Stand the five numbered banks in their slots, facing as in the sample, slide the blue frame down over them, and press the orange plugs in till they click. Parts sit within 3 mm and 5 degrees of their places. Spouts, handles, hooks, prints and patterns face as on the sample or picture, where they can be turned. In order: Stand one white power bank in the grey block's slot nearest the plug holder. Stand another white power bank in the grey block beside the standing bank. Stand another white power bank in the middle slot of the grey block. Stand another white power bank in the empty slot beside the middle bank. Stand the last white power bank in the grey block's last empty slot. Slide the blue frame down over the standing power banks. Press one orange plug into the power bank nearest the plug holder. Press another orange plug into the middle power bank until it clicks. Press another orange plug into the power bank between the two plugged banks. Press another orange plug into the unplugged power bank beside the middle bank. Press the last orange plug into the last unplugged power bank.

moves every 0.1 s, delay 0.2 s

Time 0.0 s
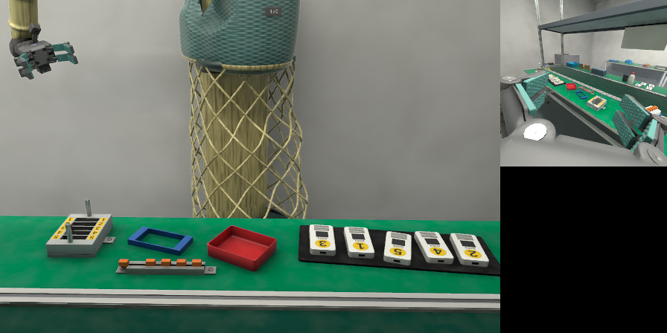C522 R365548554566507425426523437112e367433571

hold
B502500502
B509500509
R501500499 B518500518
B527501527
R504500497 B535501536
B542502542
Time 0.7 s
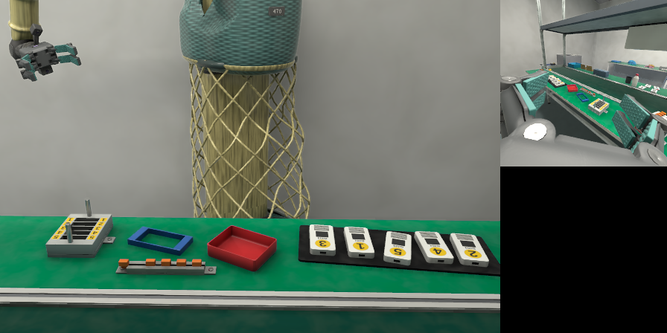C522 R375548541569507428429523434112e376434557

B549502548
R505498501 B556503554
R507498501 B561503560
B565504563
B567504566
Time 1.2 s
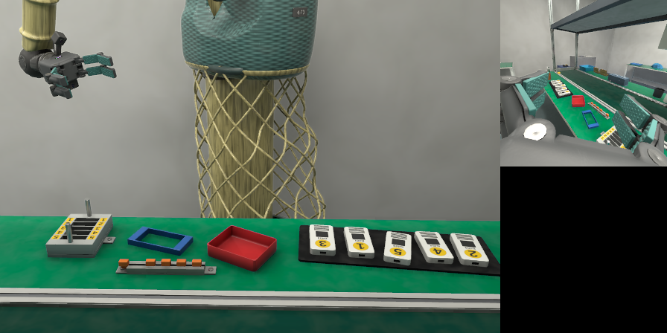C522 R426549489583507445445524420112e420432513

B568504567
B568504566
B568504566
B565504564
B562504561
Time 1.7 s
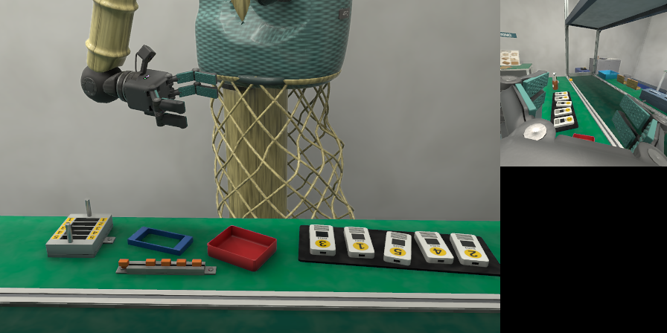C522 R492550448594507466465524409112e492427469

B557504556
B551503550
B544503542
B537502534
R494506498 B529502526
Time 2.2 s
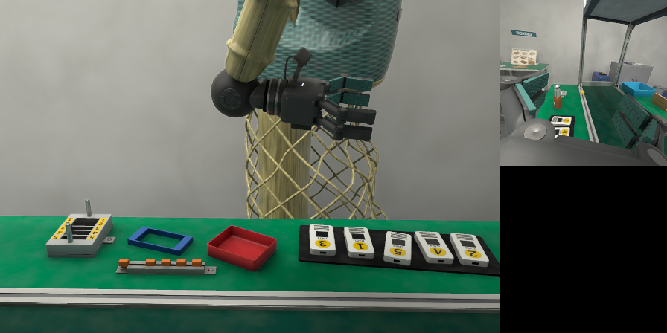C522 R561547431599507487485522404112e555425448

B520501519
R492508489 B511501510
R490509488 B503501502
R490509487 B500501497
B500501491
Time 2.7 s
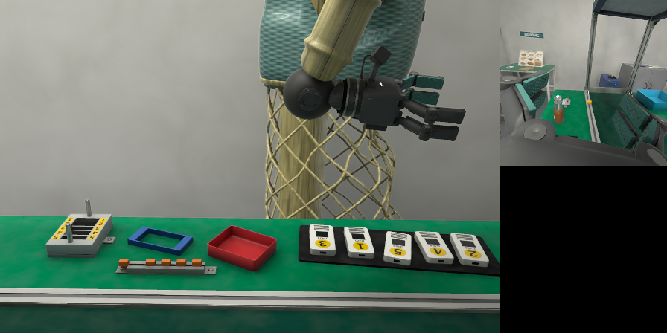C522 R580546431599507492491522403112e569431441

B501501484
B502501476
R500497503 B503501469
R501494509 B503501462
B503501456
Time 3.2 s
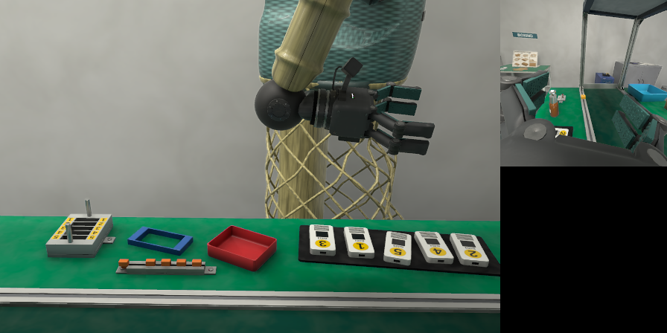C522 R564550424599507485484524404112e556433441

R504494510 B504501451
B505501446
R503496508 B506501440
B506501435
B506500431
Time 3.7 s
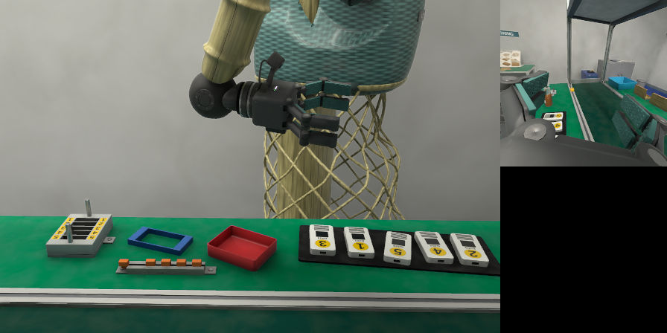C522 R530548431594507466465524409112e527429449

R501500503 B507500428
B507500424
B508500420
B508500419
B508500416
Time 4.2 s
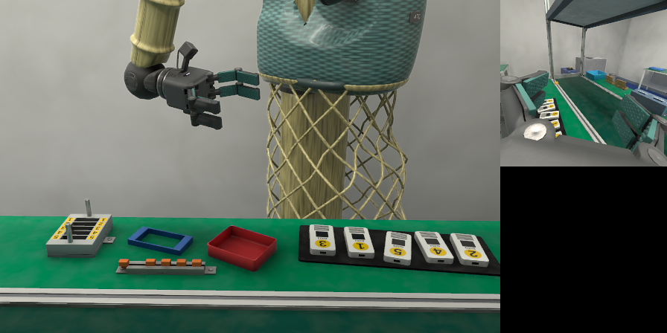C522 R486547451581507442442523422112e487430467

B508500415
B508500414
B508500414
B509500415
R496503499 B509500415
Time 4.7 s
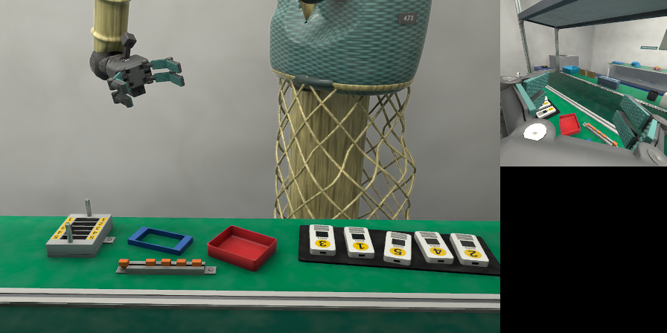C522 R443547486559507419420523444112e446432501

B508500415
B508501418
R498501500500501500500 B508501421
R500501499 B507501423
B507501427
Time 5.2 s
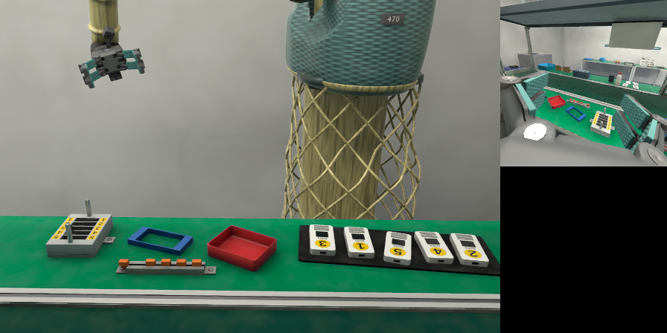C522 R412548530531507405407523471112e420434545

B507501431
B506501435
B506501441
R505497499 B506501447
B505501451
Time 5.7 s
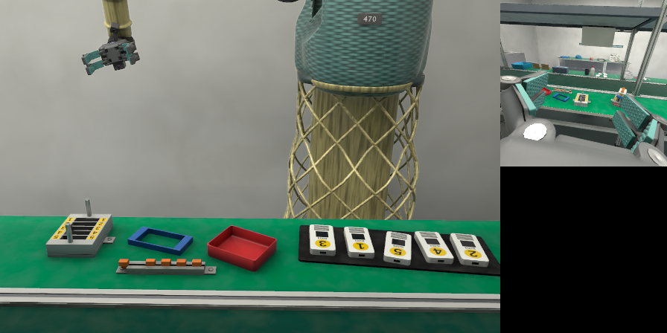C522 R399549573507507400403523495112e411433584

R505498498 B504501457
R505498498 B504501464
B503501472
B502501478
B502501485
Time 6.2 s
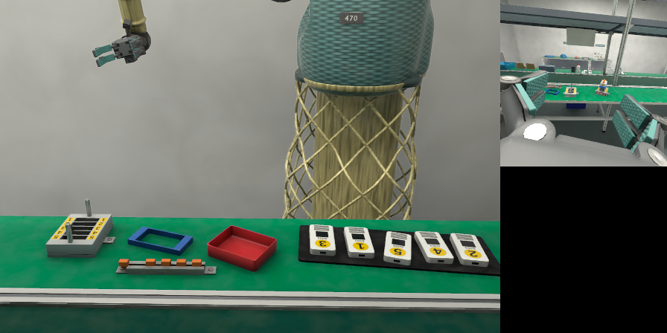C522 R396548599491507401403523510112e411431608

R503499498500499500500 B501501492
hold
hold
hold
hold
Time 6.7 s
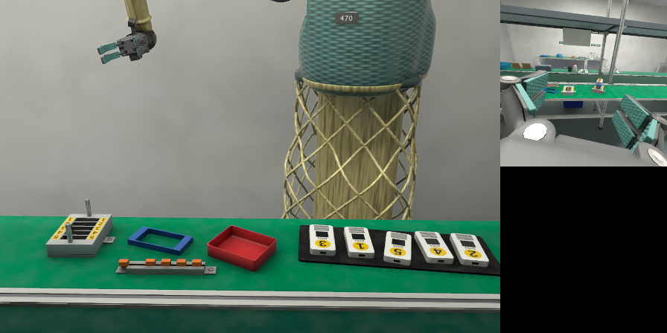C522 R397548604489507401404523512112e412431612

hold
hold
hold
B500500500
hold
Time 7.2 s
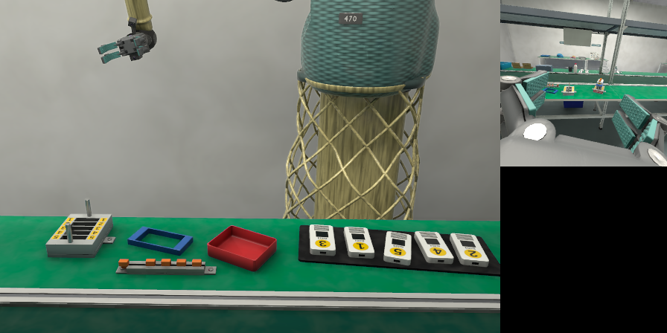C522 R398548603489507401403523512112e411432613

R498503499500500499500
R498504496500499498500
R498505494500499498500
R498506491501499497500
R500506488501498496500
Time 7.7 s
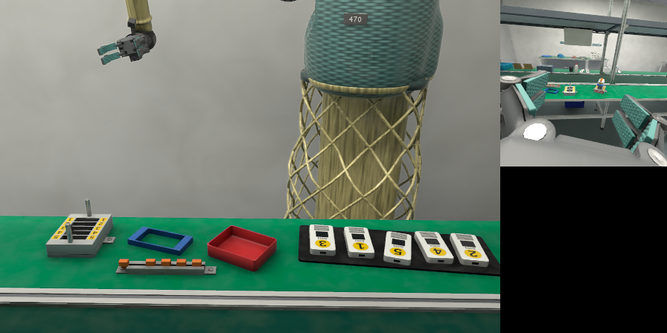C522 R397549601490507401404525511112e410434614

R502504484501497496500
R504505481502497495500
R505506478502497495500
R506507475502497494500
R506507473503496493500
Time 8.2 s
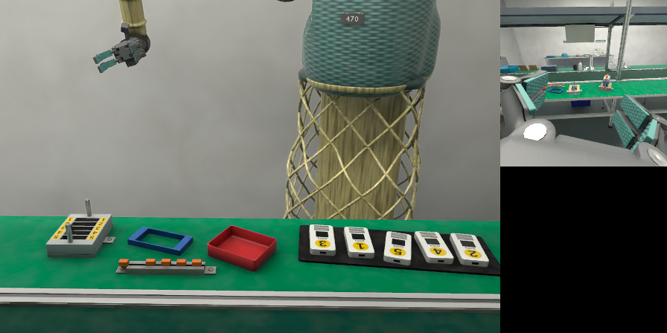C522 R397553593496510401406534507112e410433611

R507509471503495493500
R508510469504495493500
R508511467504495492500
R508511465504495491500
R509512463505495491500
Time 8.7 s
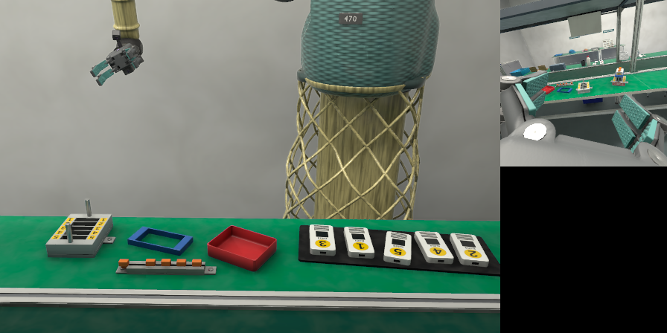C522 R400559574508516402413549501112e411432605

R510513461506495491500
R511513459506495491500e497506489
R513513457507494490500e498505489
R515513456507494490500e498505487
R516513456508495490500e499504485
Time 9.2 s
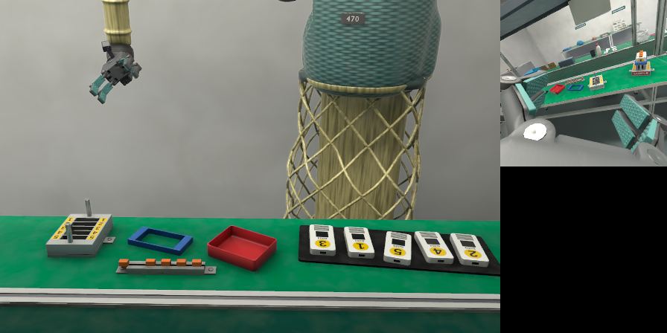C522 R407566551522524405423564498112e410433597

R517513455508495490500e500503483
R520512454509494490500e501502481
R524510452509494491500e502501480
R528508450510495492500e503499480
R531507450511496492500e503501480
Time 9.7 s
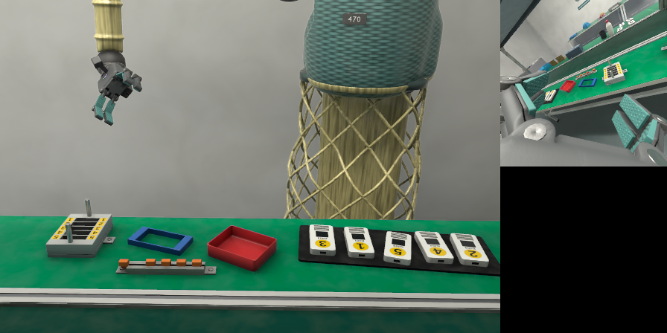C522 R417573528536531412435576501112e410435588

R534506450511496492500e502502479
R536505450511496493500e503503479
R537503451511496493500e503503479
R538502452511497493500e503503479
R539501453511497494500e504503478
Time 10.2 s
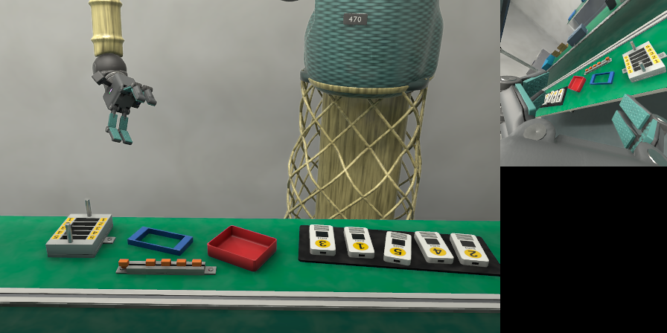C522 R435576500548542423447584513112e411437577

R542498453511498495500e505503478
R545495453511499496500e505504479
R547493454510499496500e504505479
R548492456510500496500e504506479
R548490457510501497500e505506479
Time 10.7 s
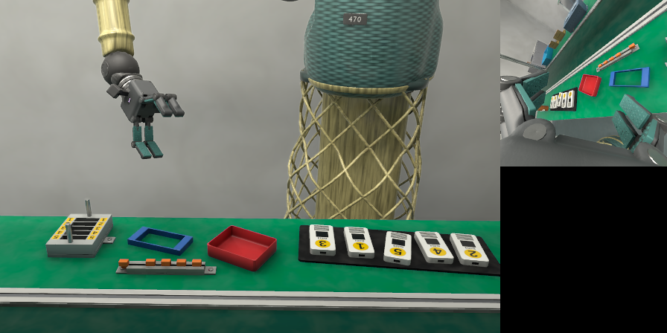C522 R459576473555552435455585528112e413439565

R548487458509502498500e505506480
R548486459508502499500e506507478
R545489459507503501500e506510476
R540496458506503505500e508514471
R535504456506503509500e509518467
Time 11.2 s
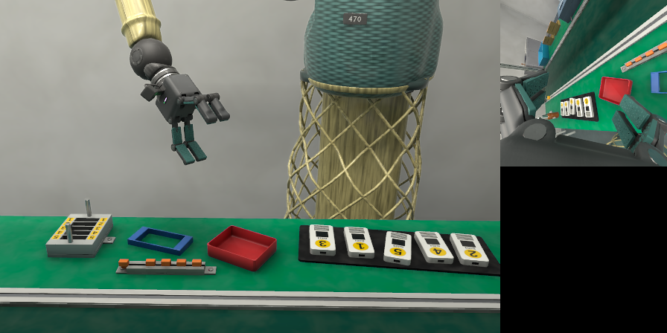C522 R484570450554561442458579544112e417443551

R530511457505502512500e510523464
R526516460505500514500e511527464
R523518464504500514500e510530467
R525519468505499514500e511534467
R525519471505498513500e512536468
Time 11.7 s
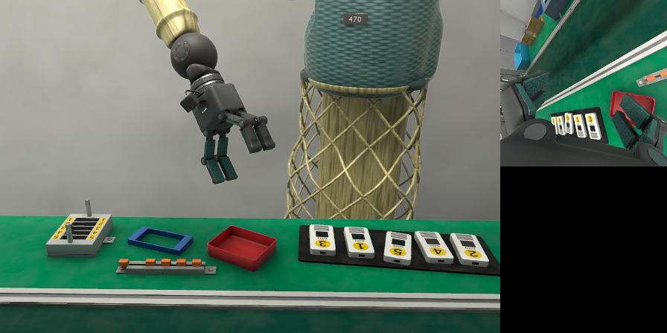C522 R502578425536578449442561553112e425453530

R526518475506498512500e514535469
R528516479507497511500e516535470
R530515483507497510500e517535472
R531514487507497509500e519534473
R531512490508497507500e520533475
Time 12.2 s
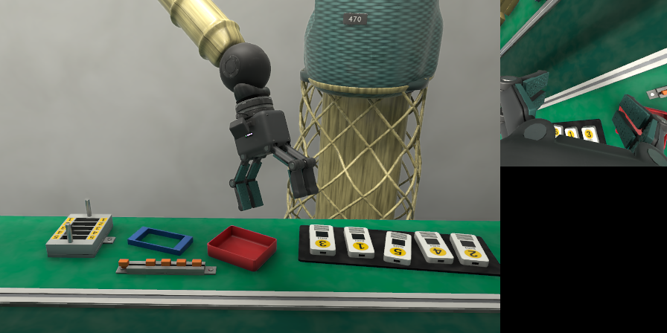C522 R516586414522589460429542556112e434472513

R531510493509497506500e519534478
R531509496509496505500e520533480
R532508499510496504500e520533481
R531506502510496504500
R529503504510496503500e519531486
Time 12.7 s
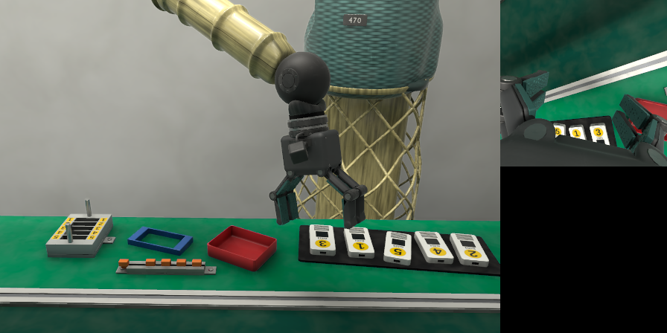C522 R533592410513597478421524557112e445491501

R529505507511495502500e518542489
R526504508511495501500e519537490
R525501508511496500500e520529490
R525503511511496499500e518529492
R523499511511495499500e518525493
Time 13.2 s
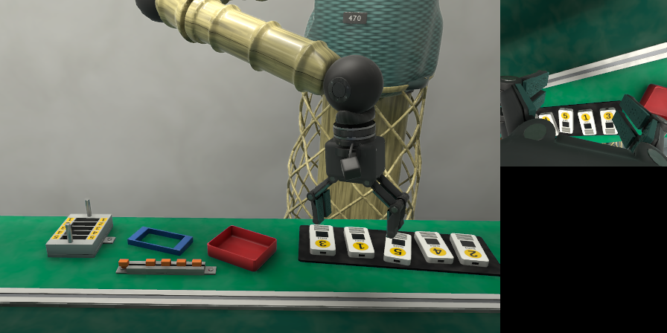C522 R548593414511599499416509553112e456508494

R520499511511494499500e519526494
R519499511511495498500e518527496
R518498511510495498500e517525497
R515497511509495498500e516522497
R514497511509495497500e514519498
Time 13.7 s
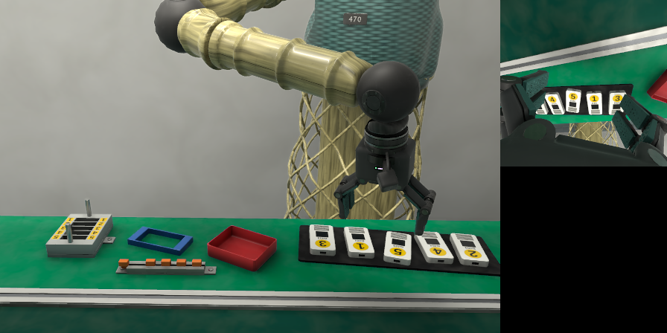C522 R559592420512597521411502546112e466522491

R512498510509496497500e514518498
R511497509508496498500e514516498
R510497509507496498500e513515499
R508497508507496497500e511514500
R507498507506496497500e510512500
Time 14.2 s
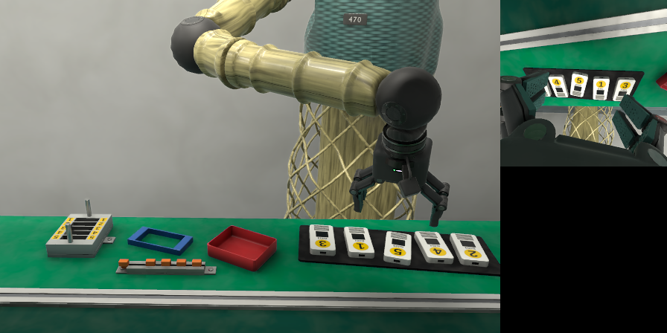C522 R566591425514592537408499538112e473531491

R506498505505497498500e509510500
R505498505504498498500e507509500
R504498505504498498500e506508500
R503498503503498499500e505505500
R502499502
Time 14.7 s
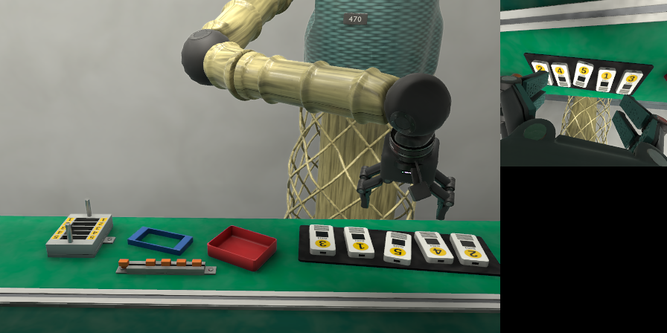C522 R569589428516587546406500533112e478537491

R502499502501499500500
hold
R500500500
hold
hold
R502506504500500500460e497497500
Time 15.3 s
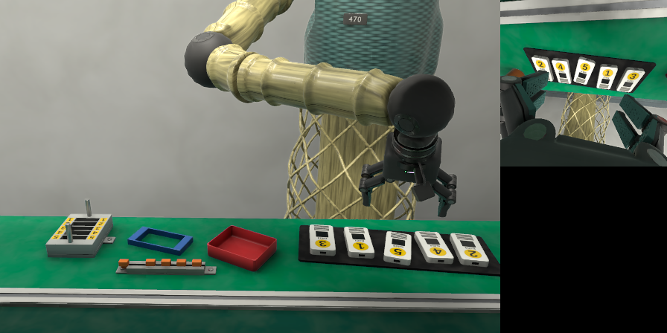C522 R569589429516586548405500531112e479537491

R504514509500500500460e495494500
R505524514500501500460e495504504
R506530517500501500468
R506529516
R505524512
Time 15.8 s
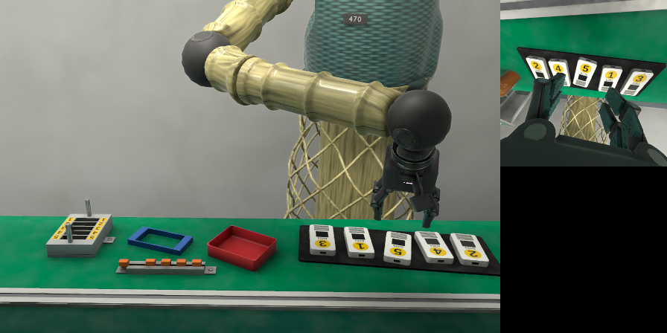C522 R572601436516586548405500532059e477539492

R503516508
R502510505
R501504502
R500501501
hold
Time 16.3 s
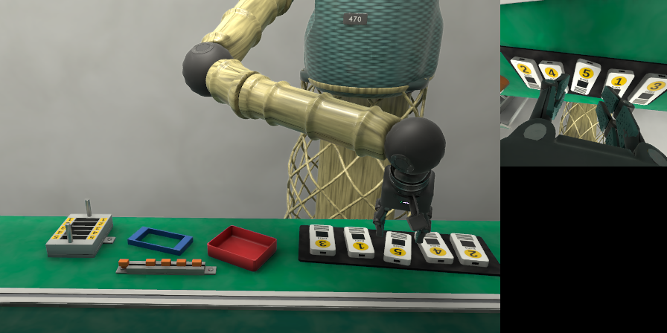C522 R573607439516586548405500532059e477543494

hold
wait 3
R503508503
R505517506500499500500
R505522509
R505522510
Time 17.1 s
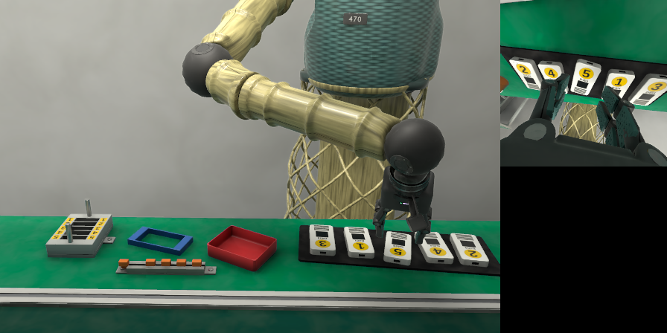C522 R574610440516586548405500532059e478545494

R504520509
R503514507499500500500
R501506503e500506503
hold
hold
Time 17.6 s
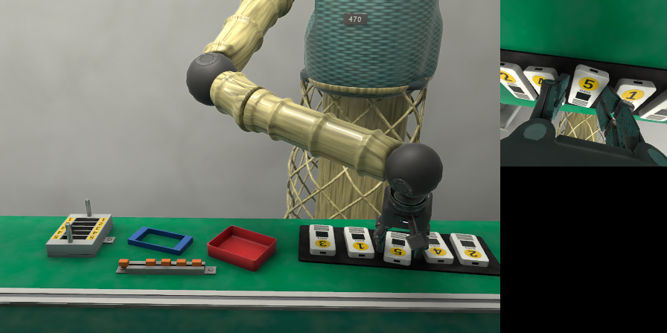C522 R576619444516587548405500531059e478550497

R500500500500500500482
hold
hold
hold
hold
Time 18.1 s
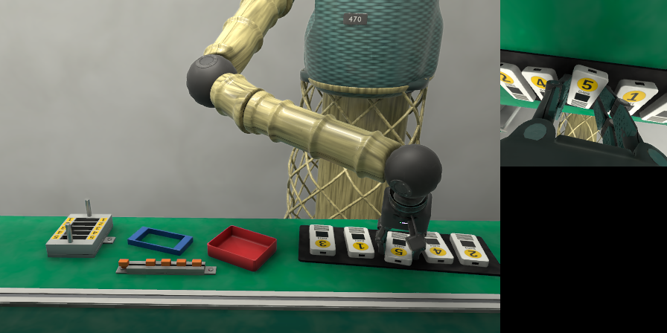C522 R576620444516587547405500531050e478550497

hold
R500492501
R499484501
R495478500499500500500
R487475500497499500500
R472474502492499500500
R458476503489499500500e454485519
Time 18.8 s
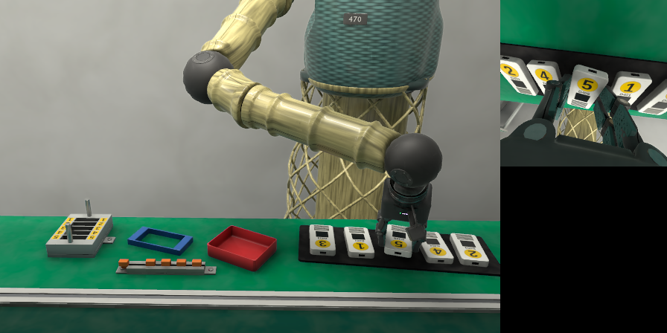C522 R573611444515588545405501531050e473545497

R450479504487498501500e450486525
R448482504486498501500
R447485504486498501500
R447486503486498501500
R446488504486498502500e455487538
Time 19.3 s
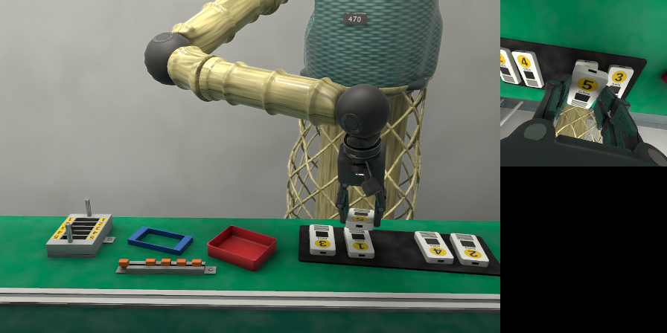C522 R549601446514596524404507527050e446536511

R446489504486498502500e458489541
R446491504486498502500e460488543
R445491504485498502500e461487547
R445492504485498502500e464489549
R445492504486498502500e467489551
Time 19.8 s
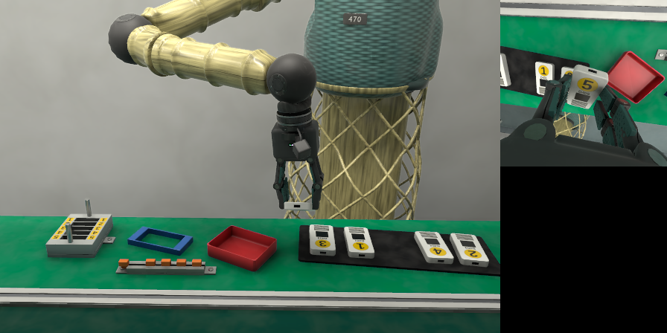C522 R519595448510599497403511521050e422529534

R445493504486498502500e470490553
R446493504485498503500e474491553
R445494505485498503500
R445494505485498503500
R445494504485498503500
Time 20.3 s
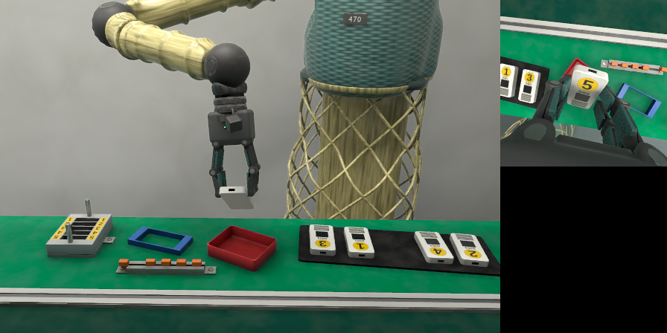C522 R488591450507595469402512513050e406523563

R445495504485499503500e486492554
R445495504485499503500e490494552
R445496505485499504500e492492549
R444496504484499504500e494491547
R445498504485498504500e496492543
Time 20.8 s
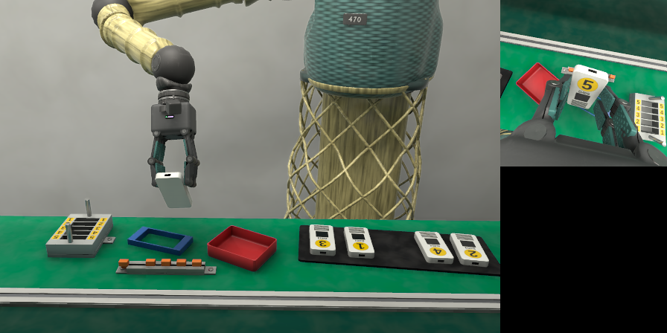C522 R455589452504581442401509506050e399518591

R444499504485498504500
R446502505485499503500
R450504504486500503500
R455505503487500504500
R464505502490500503500
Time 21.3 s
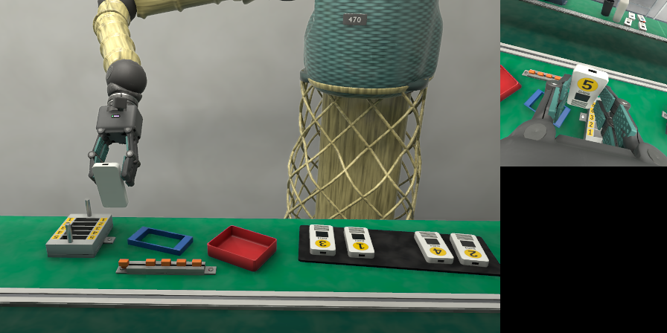C522 R427589454501564423400504502050e398514611

R473504502492500502500
R481502501495500502500
R489501501497500501500
R496500501
R499499500
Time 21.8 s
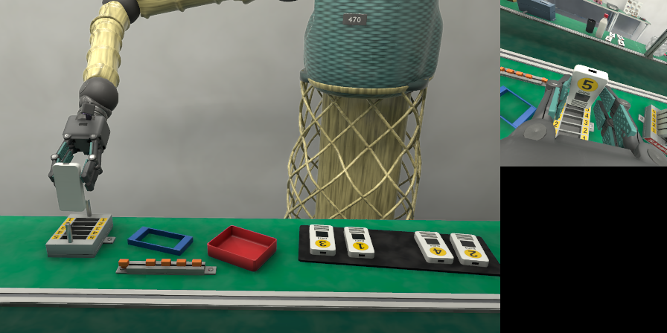C522 R411591455500551414400500500050e399515616

hold
hold
R501499500499500500500
hold
hold
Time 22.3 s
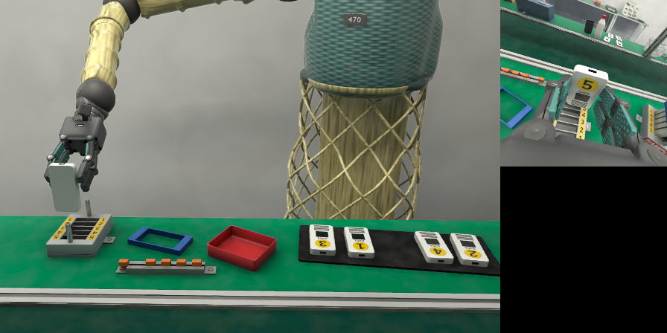C522 R410592455500551414400500501050e399515616

hold
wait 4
R502498500
hold
hold
hold
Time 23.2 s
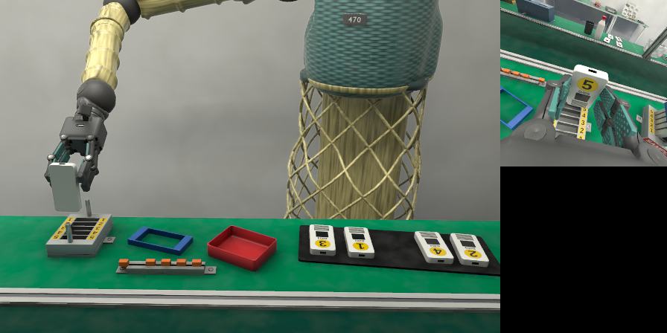C522 R411591455500550414400500501050e399516616

R502504496
R504510493
R506518490500499499500
R506524490e503518487
R504524493e504519491
R501520498500500500500e504517496
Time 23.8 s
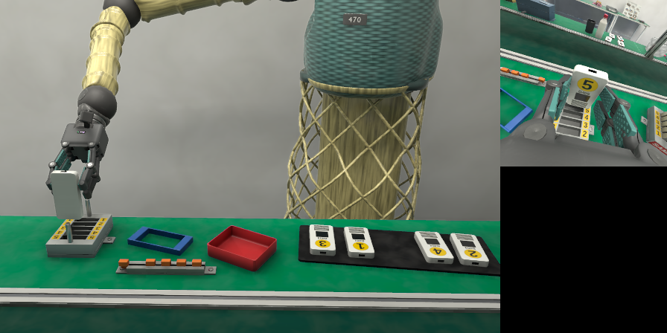C522 R412597452501550414400501499050e400521611

R501517501e504514499
R501515501e503511499
R501513500e503510498
R501510500e502508499
R501505500e501504499
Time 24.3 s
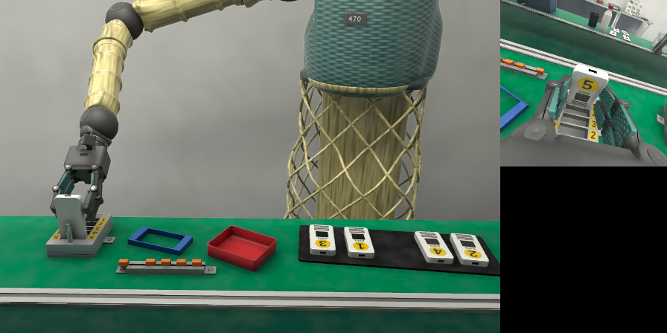C522 R413608451501550414400501499050e402528610

Re500501499
hold
hold
R501499500500500500513
hold
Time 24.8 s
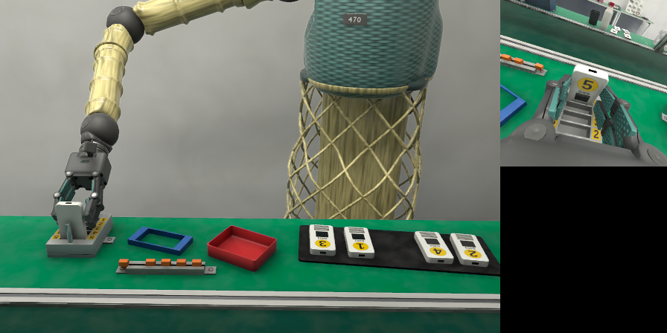C522 R413610451501550414400501499050e402529610

hold
hold
hold
hold
hold
